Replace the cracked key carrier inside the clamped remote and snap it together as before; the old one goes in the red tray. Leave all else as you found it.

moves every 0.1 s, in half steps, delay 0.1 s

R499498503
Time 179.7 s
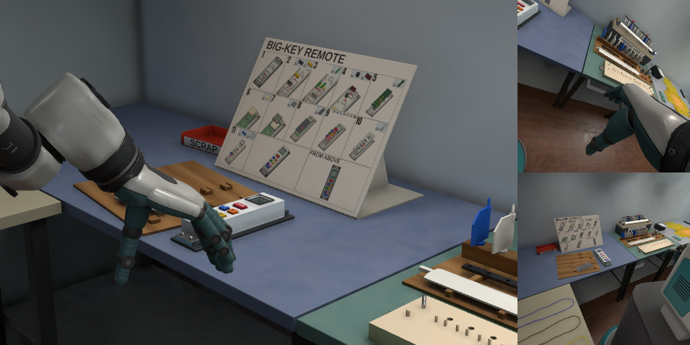C518 R475605477500600500591500542096t515488623i521606624m504606625r487607622l472604602e435523395

Rm500498500
Ri498500500m500481499r500489501l500498501
Ri496500500m500456485r500458494l502476507
Ri495500500m502446462r502437467l506446496
Rm502461457r503451448l507440468
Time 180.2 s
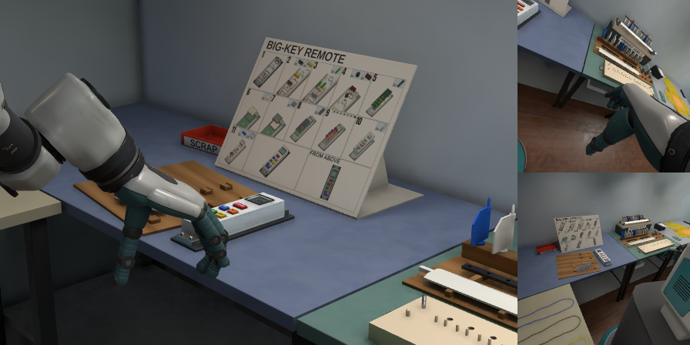C518 R475605477500600500591500542080t515488623i517606624m504560608r488560612l474575609e435523395

Ri498500500m502484470l505463455
Rl501490466
Rm500499494
Rm500500496r500500498l500502495
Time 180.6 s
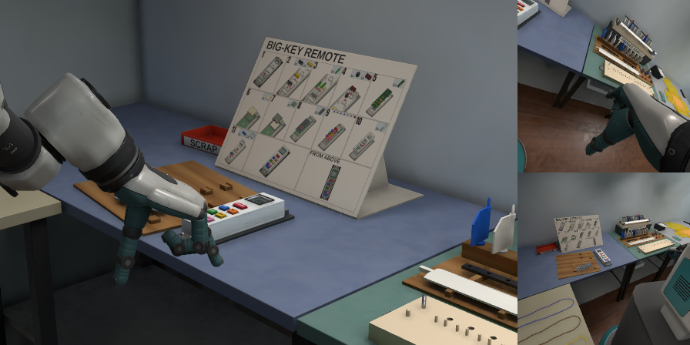C518 R475605477500600500591500541072t515488623i515605624m506544577r490539570l478538563e435523395

Rm500500497r500501496l501501497 B500500502
B499499509
Rr500500498l500500499 B498497519
Rr500500499 B497495528
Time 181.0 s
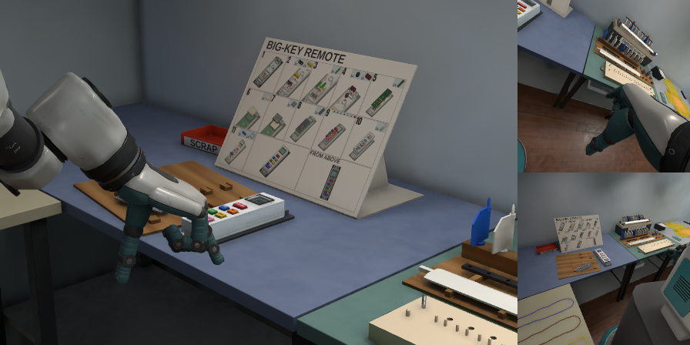C518 R476605480500600500590500544072t515488623i515606624m506544574r490540567l479539560e438523396

B496494537
B494493545
B494492554
B493491560
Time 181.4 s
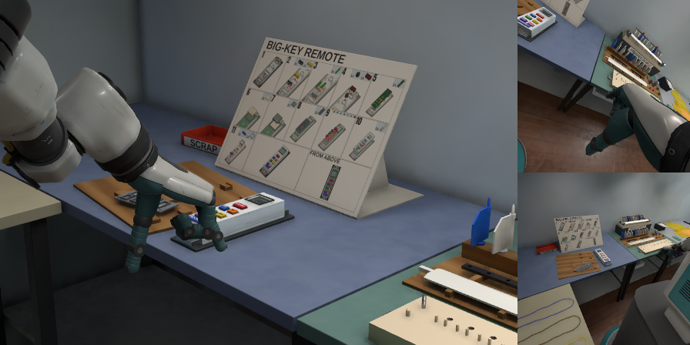C518 R477605491500600500584500555072t515488623i515606624m506544574r490540566l479539560e450523403

B493490567
B492489572
B492488576
B491488579
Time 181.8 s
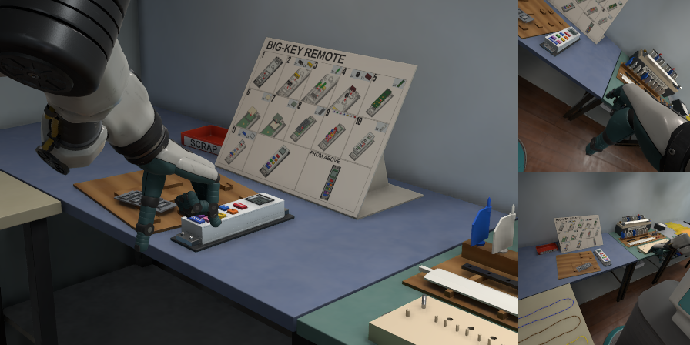C518 R475605509500600500570500571072t515488623i515606624m506544574r490540566l479539560e467523418

B491487582
B491487584
B491487583
B491487583
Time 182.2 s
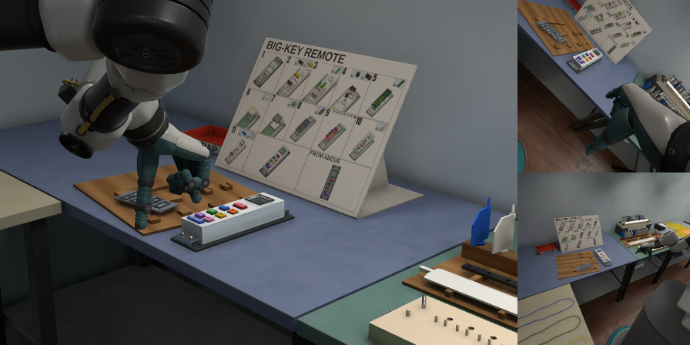C518 R468605530500600500551500586072t515488623i515606624m506544574r490540566l479539560e483523440

B492487581
B492488578
B492489574
B492489569
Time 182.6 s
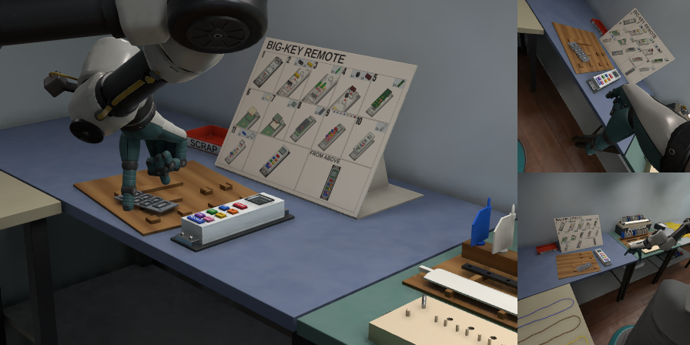C518 R458605548500600500529500596072t515488623i515606624m506544574r490540566l479539560e492523463

B493490563
B494492556
B495493549
B495494540
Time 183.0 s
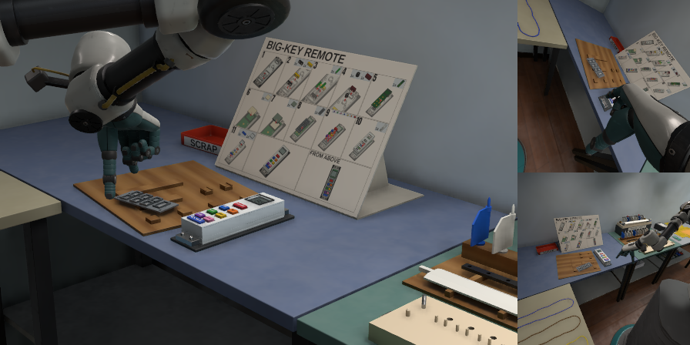C518 R447605559500600500513500599072t515488623i515606624m506544574r490540566l479539560e496523481

B496495532
B497496524
B499498514
hold
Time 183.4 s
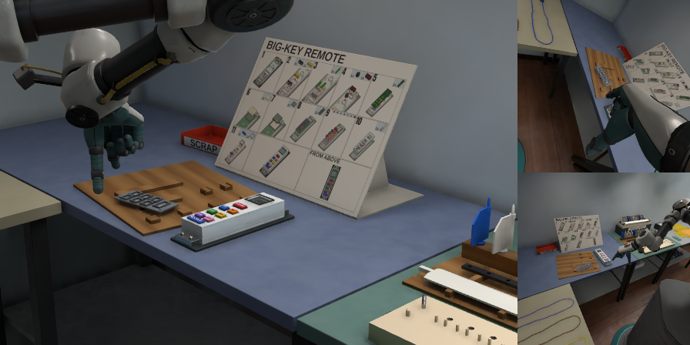C518 R442605563500600500505500600072t515488623i515606624m506544574r490540566l479539560e496523489

hold
hold
hold
hold
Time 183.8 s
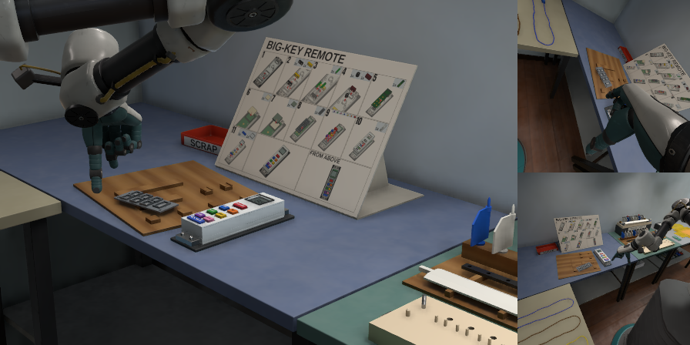C518 R442605563500600500505500600072t515488623i515606624m506544574r490540566l479539560e496523489

hold
R498496501
R502494503502500499500
R507492508505502497500
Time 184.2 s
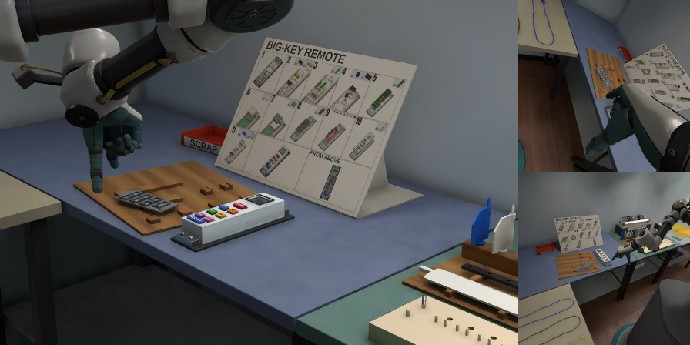C518 R442605563500600500505500600072t515488623i515606624m506544574r490540566l479539560e497524489

R514490508507504496500
R518486513509504495500
R524484514509504495500
R529482516509506492500
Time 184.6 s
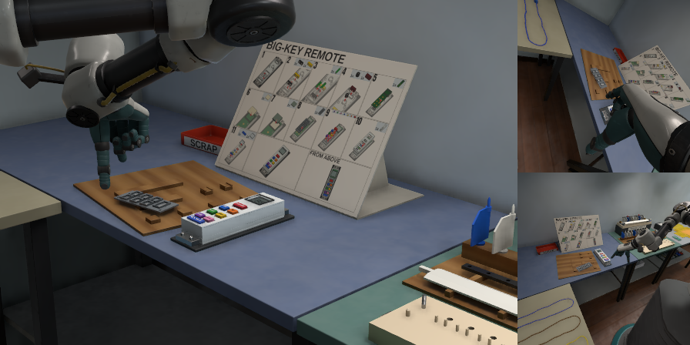C518 R446603566503600505508494600072t515488623i515606624m506544574r490540566l479539560e498529485

R534482515511508491500
R537480516511510491500
R538480515514510492500
R540482514511510491500
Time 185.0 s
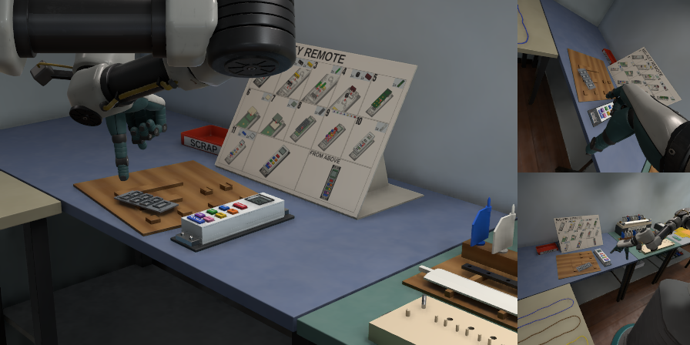C518 R454599569509599512513487598072t515488623i515606624m506544574r490540566l479539560e498538478

R543484511511512491500
R542486509509512491500
R539488508509514492500
R536492507507514492500
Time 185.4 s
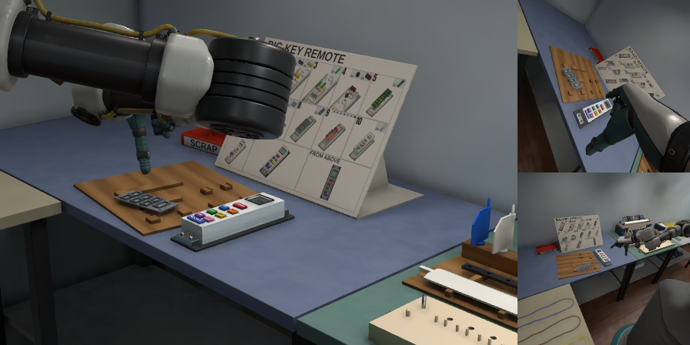C518 R463597571515597518520479596072t515488623i515606624m506544574r490540566l479539560e496555471

R532498505504514495500e463606479
R528502500503512496500e452622488
R519506501501512497500e440628495
R512508500499510498500e445602508
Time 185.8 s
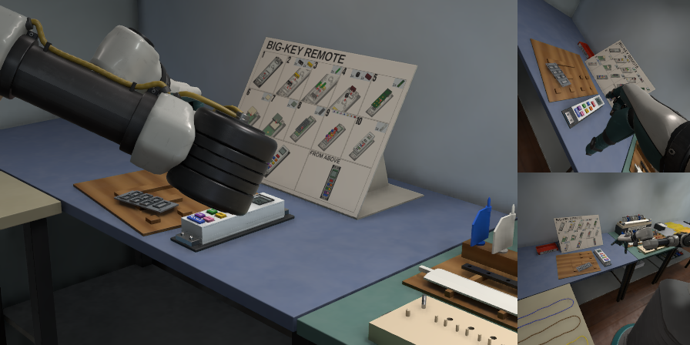C518 R469597571519596518528477593072t515488623i515606624m506544574r490540566l479539560e488575468

R504514503496510500500
R496516505495506503500
R487520505493504504500
R478518506491502505500
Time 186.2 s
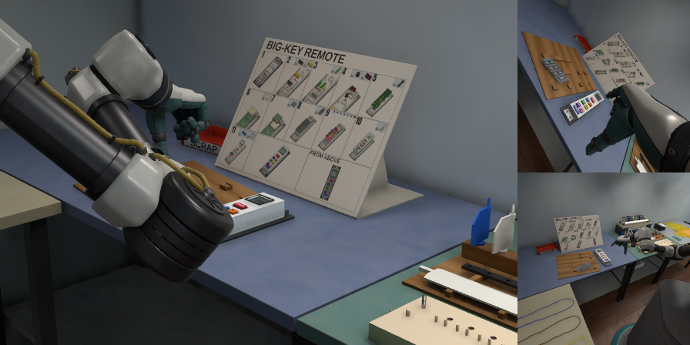C518 R470601571518597514532481593072t515488623i515606624m506544574r490540566l479539560e475593472

R469518506491500508500
R463516507491498508500
R459516509491496509500
R456514511491494509500
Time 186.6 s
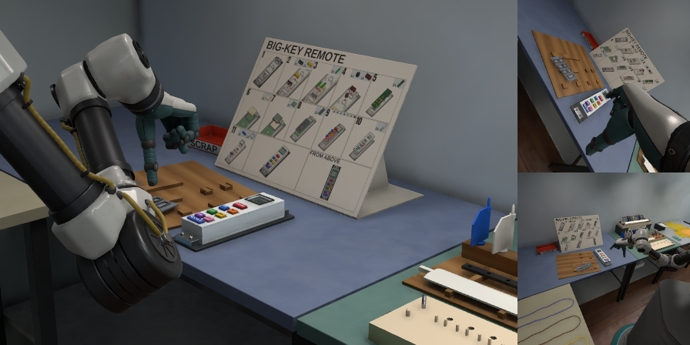C518 R463604572513599508532488594072t515488623i515606624m506544574r490540566l479539560e459606481

R453510510491492509500
R451506511493490508500
R451502511493488508500
R451500511493488508500
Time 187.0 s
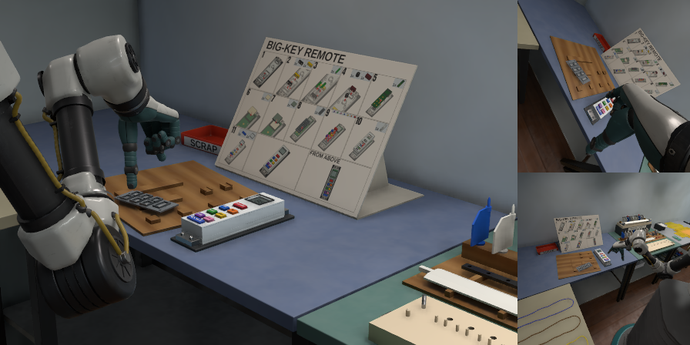C518 R454607574506600504527495596072t515488623i515606624m506544574r490540566l479539560e445611489

R455500509495490507500
R461498508497492506500
R467496507496492505500
R472496504497494504500
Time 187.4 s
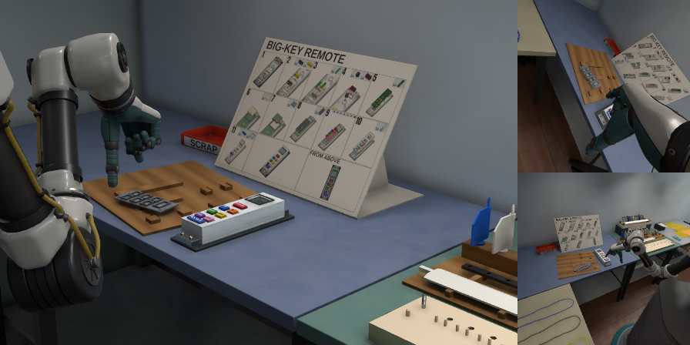C518 R447607576501600501521499598072t515488623i515606624m506544574r490540566l479539560e435613495

R479496503499494503500
R487498501
R493496499
hold
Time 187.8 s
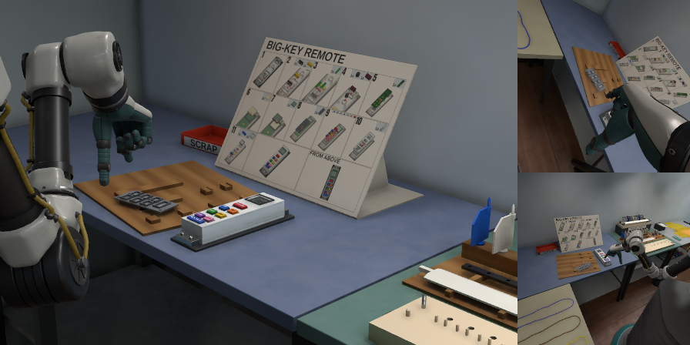C518 R444607576500600500518500598072t515488623i515606624m506544574r490540566l479539560e432614496

hold
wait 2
R496494500
R495494498
hold
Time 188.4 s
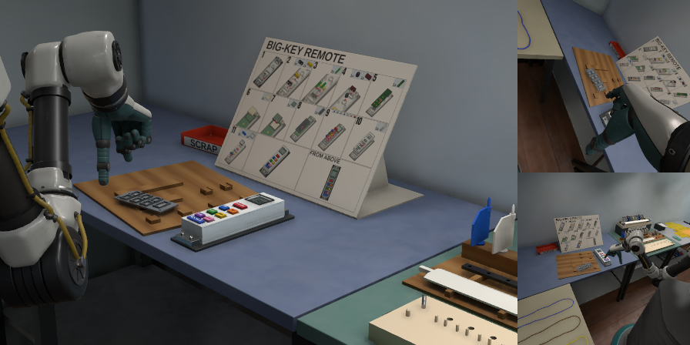C518 R444606576500600500518500598072t515488623i515606624m506544574r490540566l479539560e432614497

hold
hold
R500502512500504500500t500509502i500492502
R501510527500508500500t500512502i500489502
R504524553500514500500t500513501i500487501
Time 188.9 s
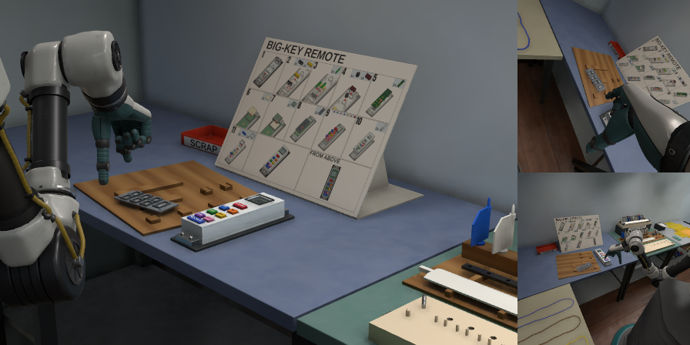C518 R444607578500600500521500598060t515495625i515598626m506544574r490540566l479539560e430614498

R507536574500520500500t500509497i500489494
R510546591500526500500t500509492i500490490
R511550602499530498500t500511485i500490484
R511552606499530498500t500508486i499496492
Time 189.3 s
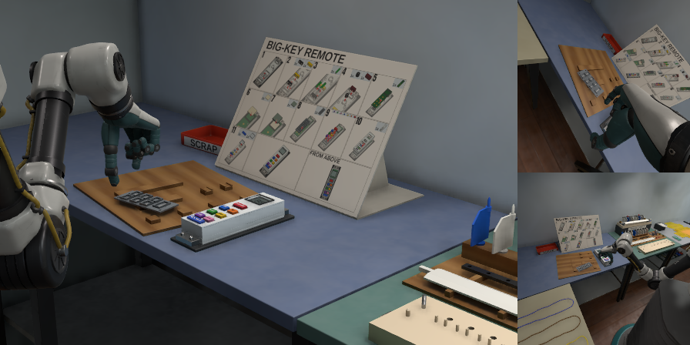C518 R446616595499600499536501593037t516510617i515582615m506544574r490540566l479539560e422611508

R511552606501530497500i500498494
R513552605502530499500t499502499i500497499r500500499l500500499
R512552603502530499500t500500501i500500499
R512548594502528499500t500500499i500500499
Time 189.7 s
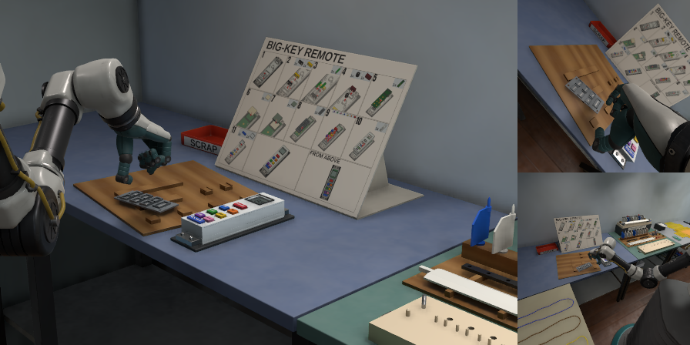C518 R449627615500600498553502585032t515514610i515578610m506544574r490540566l478539559e419604522

R509542582502526499500
R505538559502518499500t500500499r500500501l500500501
R502532536502512499500
R499520514
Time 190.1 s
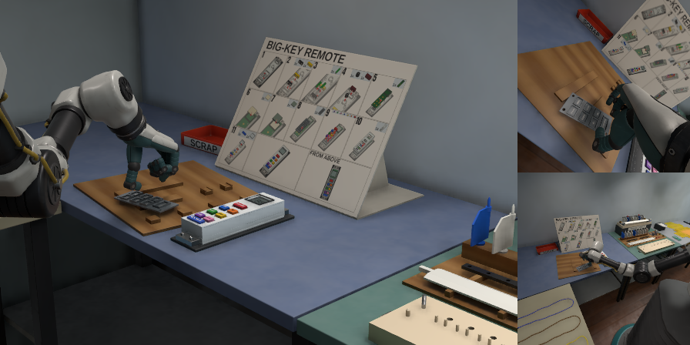C518 R450635628500600498564502577032t515514608i516579609m506544574r490540566l478539560e418596531

R500506504
hold
hold
hold
hold
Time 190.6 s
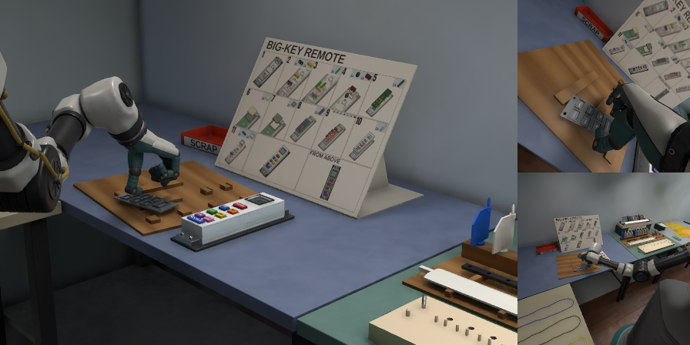C518 R450637629500600499564501576032t515514608i516579609m506544574r490540566l478539560e418596532

hold
hold
hold
R499494498
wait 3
R491500500502498499500
R482506501
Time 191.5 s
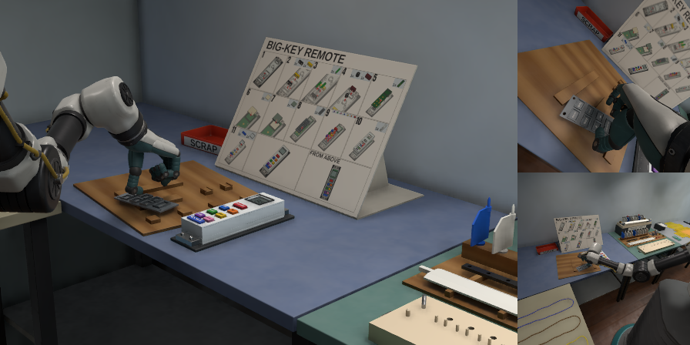C518 R450636629500600499564500577032t515514608i516579609m506544574r490540566l478539560e418596532

R476510502500496500500
R476512502500496500500
R483514503
R491516500
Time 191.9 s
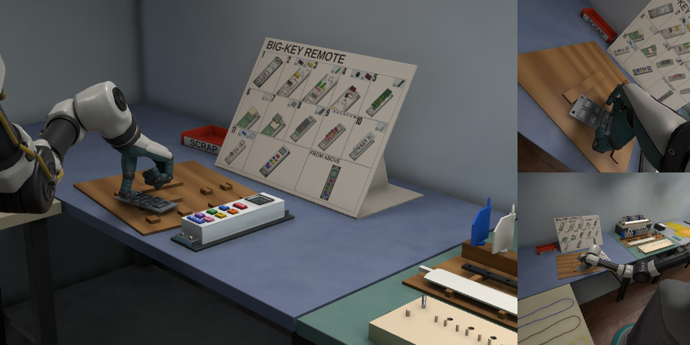C518 R446639630500600500562500578032t515514608i516579609m506544574r490540566l478539560e415596532

R497514499
R497512499
hold
hold
